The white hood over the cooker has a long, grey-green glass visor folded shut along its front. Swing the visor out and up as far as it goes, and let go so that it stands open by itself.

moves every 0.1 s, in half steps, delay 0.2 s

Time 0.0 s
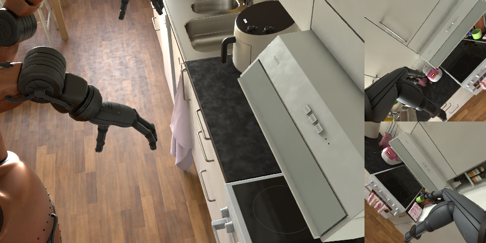C540 R461652418500600499598500519081t513490603i518589604m503590605r489590602e367635411 L463644528500600500402500482081t513510603i518411604m503411605r489410602e379646528

hold
Rt506503501i500503499m500501500
Rt531522501i501508497m500508499r500503499
Rt549548489i503521488m500521494r499511496
Rt543570472i504527481m500528489r497524487
Rt510576460i504523481m500525486r496526483
Rt489554469i502514486m500519486
Rt482528484i501505494r498510491
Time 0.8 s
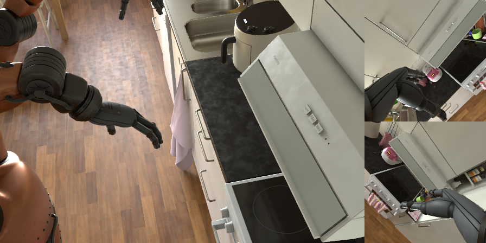C540 R461652418500600499598500519065t562531595i520608594m503609600r488602598e367635411 L463644528500600500402500482081t513510603i518411604m503411605r489410602e379646528

Rt488510495m501506494
Rt492505498i500500499r500502498
R506510504500500498500
R516528511500500496500t497501500i500501499
R529552517502500490500t499501499i500501499
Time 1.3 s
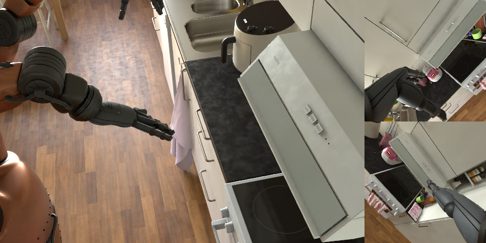C540 R461652418500600499598500519025t549585564i522618585m504628586r485622582e367635411 L463644528500600500402500482081t513510603i518411604m503411605r489410602e379646528

R541572523504500486500
R547584526505500482500i500501498 L498498500
R551590528505500478500
R551590528505500474500
R553592528505502472500i500501499
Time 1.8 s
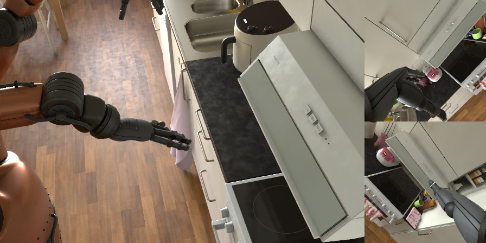C540 R470667423510599502598490519024t547587562i522618585m504629585r485622582e367635411 L463644528500600500402499482081t513510603i518411604m503411605r489410602e379646528

R553590528505502472500i501503496 L500500500
R555588530507500472500
R557588530507500472500
R559588528505500472500
R561584530505500470500
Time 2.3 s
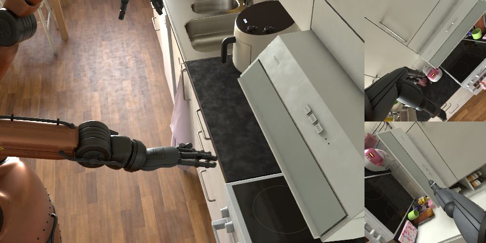C540 R486691431534594506592466517023t547587562i522618585m504629585r485622582e374638411 L463644528500600500402500482081t513510603i518411604m503411605r489410602e379646528

R563582528505500472500
R567584528505500474500
R569580528505500474500
R571576528505500476500
R575574529505502480500
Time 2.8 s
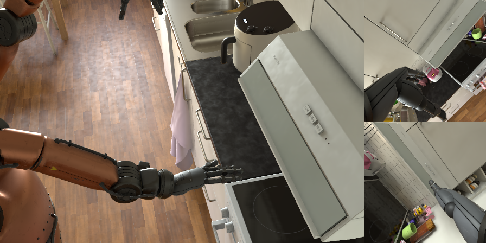C540 R504714439556582511581443515023t547587562i522618585m504629585r485622582e396649417 L463644528500600500402500482081t513510603i518411604m503411605r489410602e379646528

R579558527502502486500
R585540525500500492500
R579514519
R562496514500500498500
R536488507
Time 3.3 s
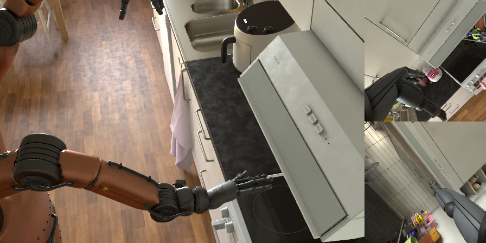C540 R526731446568573512571431513023t547587562i522618585m504629585r485622582e416671425 L463644528500600500402500482081t513510603i518411604m503411605r489410602e379646528

R514490502
hold
hold
hold
hold
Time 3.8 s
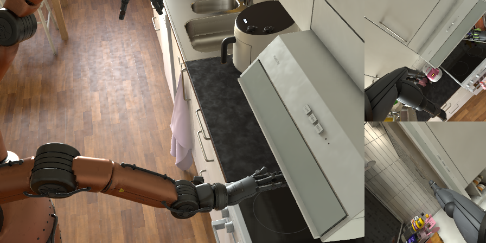C540 R535730448568572512571431513023t547587562i522618585m504629585r485622582e420678427 L463644528500600500402500482081t513510603i518411604m503411605r489410602e379646528

hold
hold
R500498500
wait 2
R498496500
R496484500
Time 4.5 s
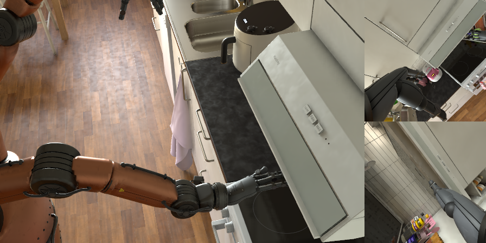C540 R535730448568572512571431513023t547587562i522618585m504629585r485622582e420678427 L463644528500600500402500482081t513510603i518411604m503411605r489410602e379646528

R494468500
R488458498
R480456497
R476450495m500501499
R476444495r500497503
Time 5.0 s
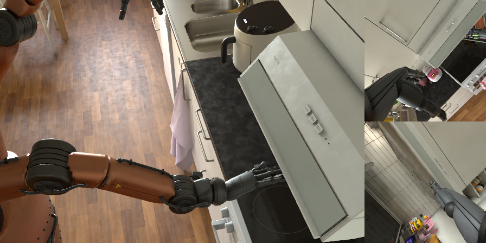C540 R534725448568572512571431513023t547587562i522618585m504627587r485622582e418674427 L463644528500600500402499482081t513510603i518411604m503411605r489410602e379646528

R482442497m499504496r500501498
R490446498i500503496m499507492r499503495
R498452500m499509490r499505494
R502458500i500505494m499510490
R502470500i500503496r500505494
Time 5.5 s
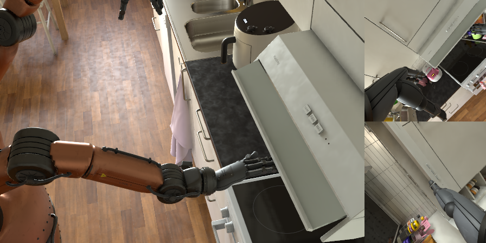C540 R528714446567573512572431513019t547587562i522617586m504621593r486617586e412665425 L463644528500600500402500482081t513510603i518411604m503411605r489410602e379646528

Rm499508491r500503496
Ri500500499m499508490
Rr500502498
R500492500i500500499m499507490
R498504500i500503496m499507490
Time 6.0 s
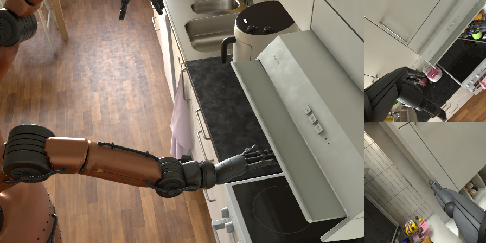C540 R528710446567573512572431513023t547588562i522618584m504627588r485621582e411663425 L463644528500600500402499482081t513510603i518411604m503411605r489410602e379646528

R496522500m499504495r501502498
R484540497m500506491
R472550493m501501498r500500501
R458550491m501498502
R444546488m501497504
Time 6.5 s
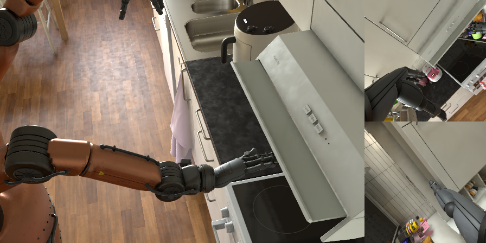C540 R527714447568572512571431513025t547588562i522618585m503632582r485623580e412664425 L463644528500600500402500482081t513510603i518411604m503411605r489410602e379646528

R434540488r500499500
R430530486m500499500r500501499
R442520488
R458512493r500501498
R478506497m500499500r500501499
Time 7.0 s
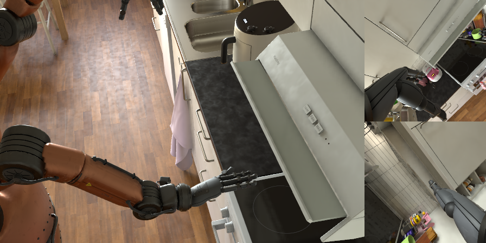C540 R512726444568572512571430513023t547588562i522618584m504628587r485621583e408660421 L463644528500600500402499482081t513510603i518411604m503411605r489410602e379646528

Rm500503496r500499500
Rr500499501
R500500500
hold
hold
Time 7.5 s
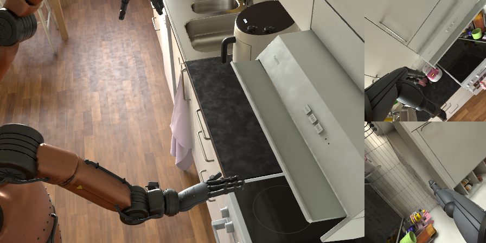C540 R507728443568572512571431513022t547588562i522618584m504625590r485622581e406658420 L463644528500600500402499482081t513510603i518411604m503411605r489410602e379646528

hold
hold
hold
hold
hold
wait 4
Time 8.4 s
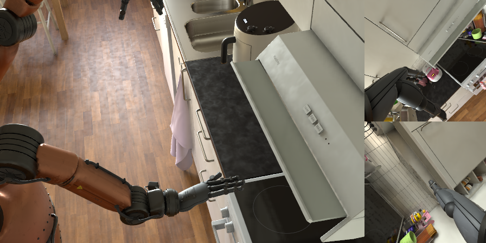C540 R507728443568572513571431513022t547588562i522618584m504626589r485622582e406658420 L463644528500600500402500482081t513510603i518411604m503411605r489410602e379646528

hold
hold
hold
hold
hold
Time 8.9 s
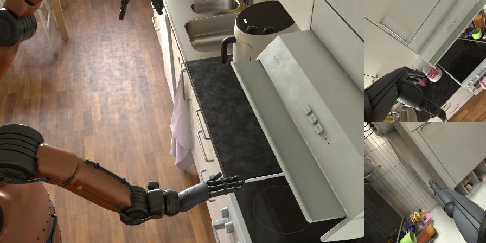C540 R507728443568572513571431513022t547588562i522618584m504626589r485622582e406658420 L463644528500600500402500482081t513510603i518411604m503411605r489410602e379646528

done
